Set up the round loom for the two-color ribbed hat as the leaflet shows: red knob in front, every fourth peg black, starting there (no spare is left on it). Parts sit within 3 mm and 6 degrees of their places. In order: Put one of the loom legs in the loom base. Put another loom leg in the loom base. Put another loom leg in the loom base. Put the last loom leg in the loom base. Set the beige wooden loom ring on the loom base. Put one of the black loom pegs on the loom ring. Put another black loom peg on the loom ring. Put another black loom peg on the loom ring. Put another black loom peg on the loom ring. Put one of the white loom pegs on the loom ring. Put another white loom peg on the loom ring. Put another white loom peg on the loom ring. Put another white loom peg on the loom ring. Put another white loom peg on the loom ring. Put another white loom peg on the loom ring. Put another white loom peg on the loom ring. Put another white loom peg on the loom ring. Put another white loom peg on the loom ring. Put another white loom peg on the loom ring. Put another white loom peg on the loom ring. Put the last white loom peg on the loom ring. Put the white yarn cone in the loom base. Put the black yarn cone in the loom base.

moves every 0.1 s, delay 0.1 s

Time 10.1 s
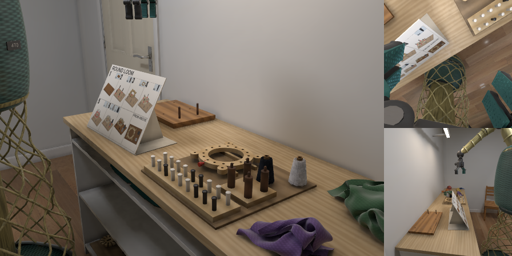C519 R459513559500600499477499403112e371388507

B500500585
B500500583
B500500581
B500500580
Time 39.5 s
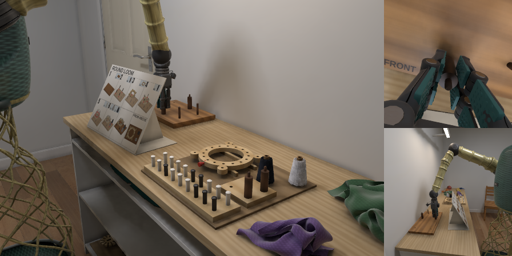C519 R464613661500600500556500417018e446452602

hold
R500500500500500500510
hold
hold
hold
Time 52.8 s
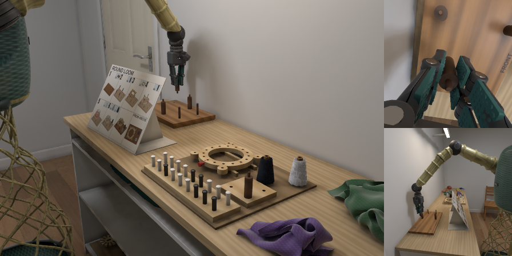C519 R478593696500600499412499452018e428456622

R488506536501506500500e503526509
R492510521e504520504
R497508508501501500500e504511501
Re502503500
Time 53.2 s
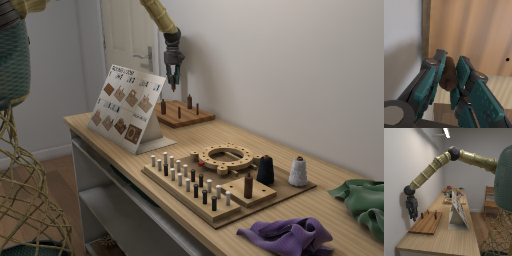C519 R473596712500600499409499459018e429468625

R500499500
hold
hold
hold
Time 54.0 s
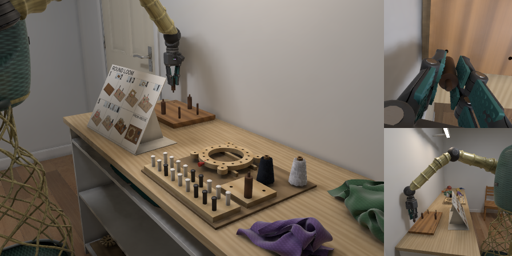C519 R473597712500600500409500459018e430468625

hold
hold
R500508500
R500518501
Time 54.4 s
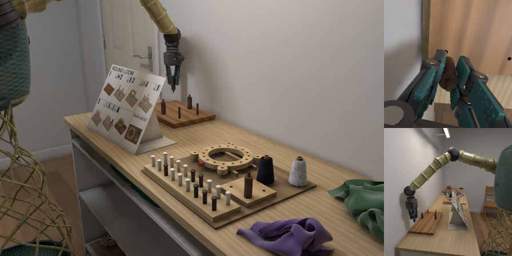C519 R473597712500600500409500459018e430468625

R501526502
R501527502
R499522501
R500514500
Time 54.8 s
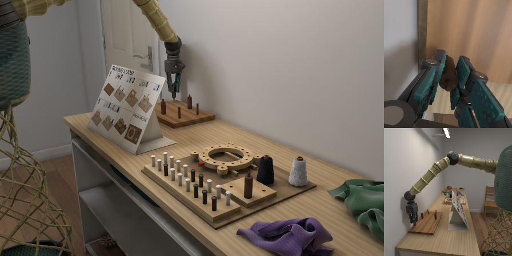C519 R474608712499600500409499459018e431476627

R500509499
R500508500
R500508500
R500508499
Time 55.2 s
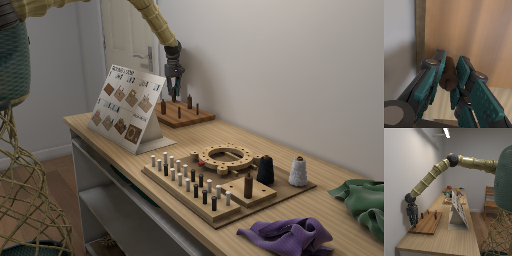C519 R474612713499600500409500459018e431480628

R500504499
hold
hold
R500500500499500500510
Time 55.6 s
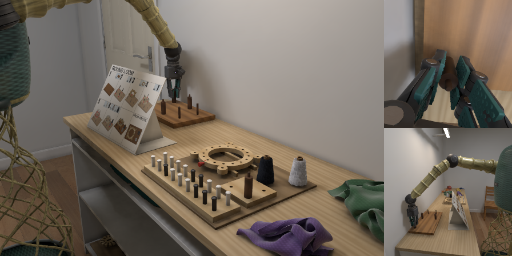C519 R474614712499600500409500459018e431481628

hold
hold
hold
R499494500e501495497
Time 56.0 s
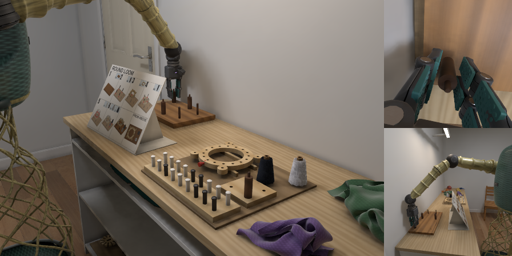C519 R474614712499600500409499459028e431482628

R500486500e501488495
R500479499e500483496
R499476500500500500500e498480495
R500473497
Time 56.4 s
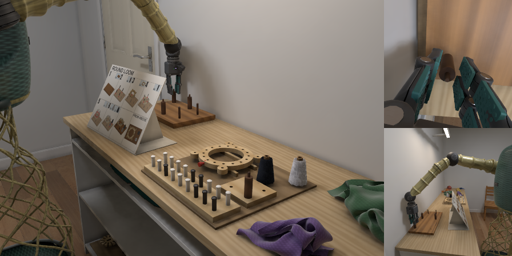C519 R474607712500600500409500459028e431478627

R502471492500499500500
R506475479500497500510
R510486461500494500500
R514495448500493500500e520470471
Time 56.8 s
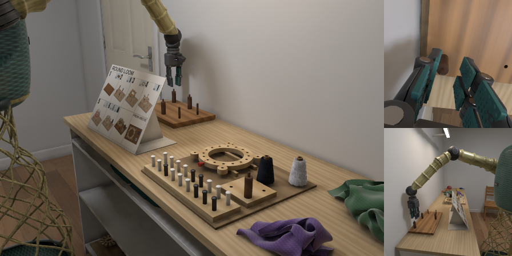C519 R475596705500600500410500456036e431466623

R515499446500493501500
R514500446499492501500
R514500446499492500500
R514499447500492500500e520481468
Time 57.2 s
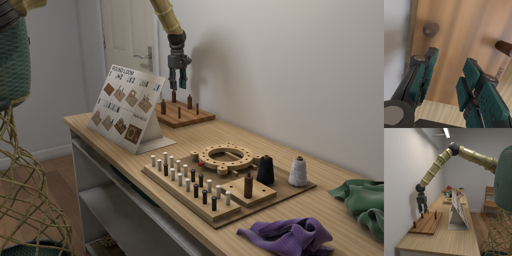C519 R481596682500600500416500446038e439453610

R514500447499492501500e521484466
R514500447499493501500e519486466
R514501446499493500500e518487466
R514499447499492500500
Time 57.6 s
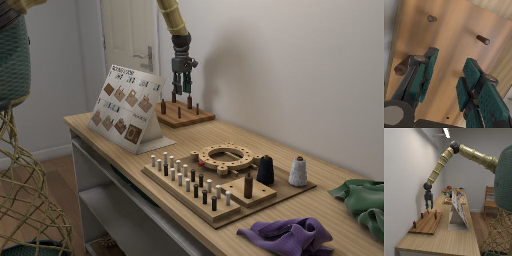C519 R488596658500600500423500436038e447445595

R514499447500492500500
R514500447500493500500
R514500447499493500500e515491463
R514500447499493500500
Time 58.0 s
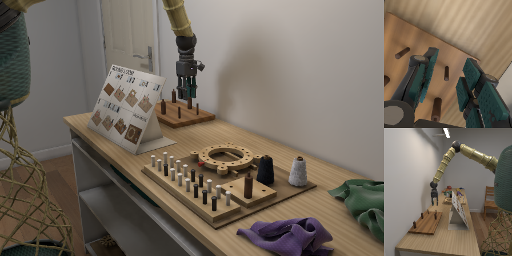C519 R494596635500600500431500428038e454440580

R514499446500493500500
R514500446500492500500
R514500447499492500500e513496458
R514500448499493500500
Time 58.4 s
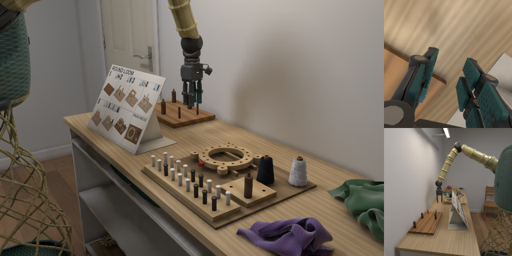C519 R500596611500600501440501420038e460437562

R514500447499493500500
R514500447499492500500
R514499447500492500500e507500453
R514500447500493500500e507502450
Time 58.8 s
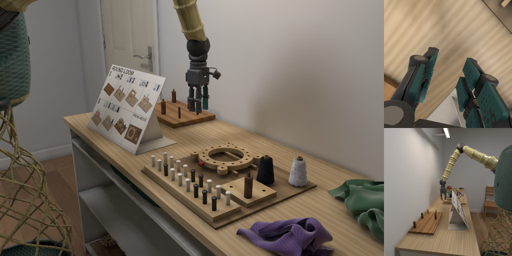C519 R506596587500600500450500413038e464435543

R514500447499493500500e505502453
R514500446499492500500
R513500447499492500500
R513499447499493500500
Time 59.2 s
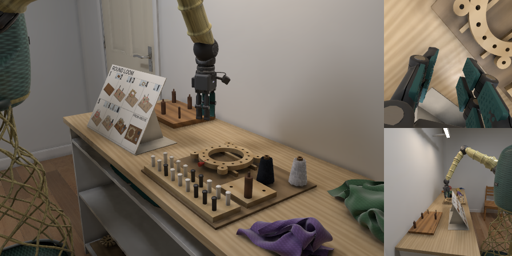C519 R512596563500600500460500408038e466436521

R514499448500493500500e497507451
R514500448500492500500e496509449
R514500447499492500500e495509452
R514500447499493500500e493509454
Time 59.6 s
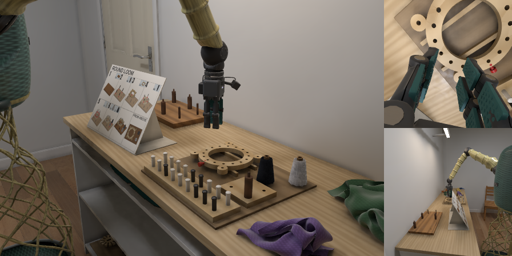C519 R518596540500600500471500404038e465439499

R513500447500493500500e491511455
R513500448500493499500e490511457
R513499450499493499500e489511460
R513499452499493500500e489513463
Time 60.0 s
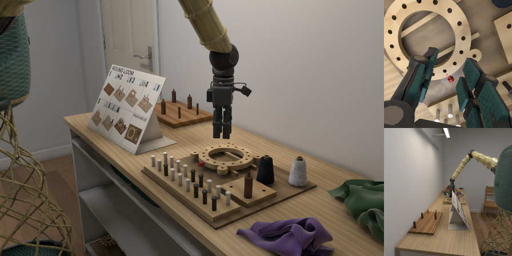C519 R524596517500600501482501402038e461444478

R512500455499493500500e489513466
R511500458499494500500
R510499461499494500500
R510500463499495499500
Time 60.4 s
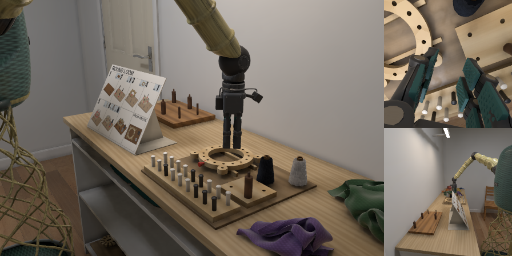C519 R529596497499600500492500400038e455450462

R509499466500495499500e491511478
R507499470500495500500e491513478
R507499472499496500500e493511483
R507499474499497500500e495510487
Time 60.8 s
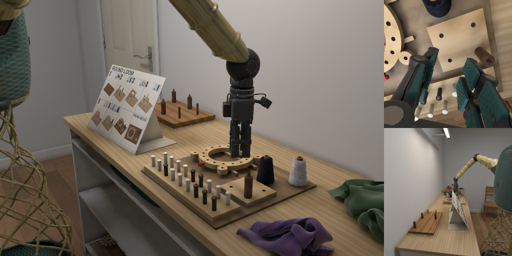C519 R533596481500600501500501400038e451455452

R505499478499497500500e495509488
R504499481499497499500
R503499484500497499500
R501500487500498500500
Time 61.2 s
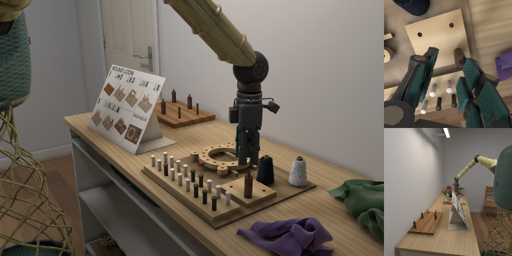C519 R536597471500600500505500400038e449458447

R500502491499498500500
R500503496
R498503500
R497501502
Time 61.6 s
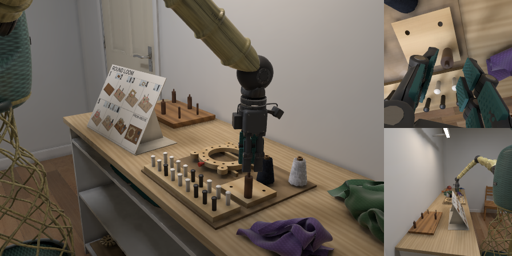C519 R537599466500600500507500400038e448458446

hold
hold
hold
hold
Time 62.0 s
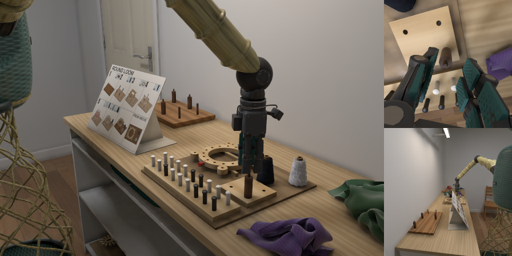C519 R537599465500600500506500400038e448456446

hold
R499499504
R499499505
R499499506
